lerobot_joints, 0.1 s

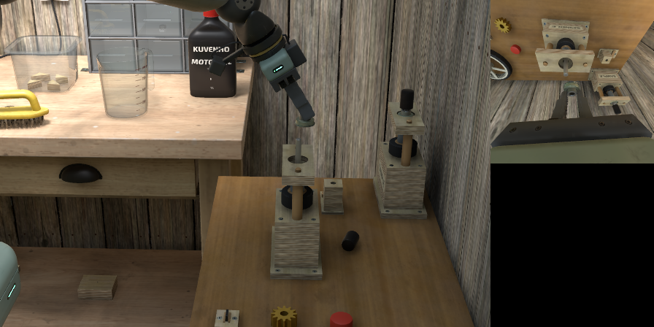R joints -46 26 -24 84 1 43 18, 633 273 280, 51 7 -86, -13 99 0, 18. Torso joints 466. Camera 578 -954 748, -4 91 -42, 100 4 -1
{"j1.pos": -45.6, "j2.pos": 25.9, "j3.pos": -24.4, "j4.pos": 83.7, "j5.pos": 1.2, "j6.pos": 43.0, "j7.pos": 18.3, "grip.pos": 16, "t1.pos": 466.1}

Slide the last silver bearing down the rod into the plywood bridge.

{"j1.pos": -45.9, "j2.pos": 24.1, "j3.pos": -24.7, "j4.pos": 87.8, "j5.pos": 0.6, "j6.pos": 40.9, "j7.pos": 18.3, "grip.pos": 7, "t1.pos": 466.0}
